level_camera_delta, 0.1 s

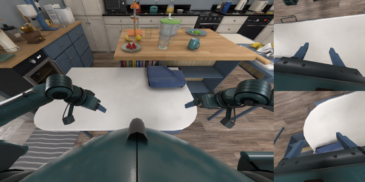R 308 393 241, -9 93 35, -100 -9 0, 110. L -199 401 237, 17 96 21, -94 9 34, 70. Base. Head 0 49. Camera 1340, 0 75 66, 100 0 0

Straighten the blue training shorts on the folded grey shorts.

R502500493499500500500 L500500500
